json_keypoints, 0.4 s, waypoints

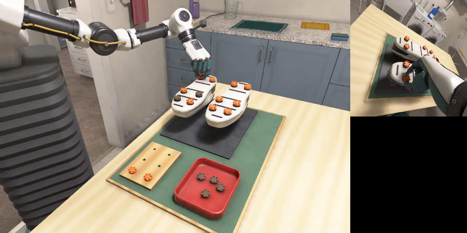R 639 -244 1014, 0 0 -100, 20 -98 0, 8, tips 9 31 124, 18 62 125, 7 45 63, -10 43 56, -22 42 51. Base. Camera 151 -1042 1445, 35 75 -56, 90 -44 -4
{"arm": {"points": [639.6, -243.9, 1133.6, 636.5, -230.8, 1013.6, 642.0, -257.9, 1013.7], "thumb": [9.3, 30.8, 123.8], "index": [17.9, 62.2, 125.4], "middle": [6.8, 44.6, 62.8], "ring": [-10.0, 42.5, 55.6], "little": [-21.9, 41.8, 50.9]}, "base": [0.0, 0.0, 0.000]}

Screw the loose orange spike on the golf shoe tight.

{"arm": {"points": [639.5, -243.4, 1135.2, 635.5, -226.3, 1015.2, 642.3, -261.1, 1015.2], "thumb": [9.0, 23.8, 123.8], "index": [17.6, 68.2, 125.6], "middle": [6.8, 44.2, 63.1], "ring": [-10.0, 42.5, 56.6], "little": [-21.6, 41.7, 50.9]}, "base": [0.1, -0.1, 0.000]}
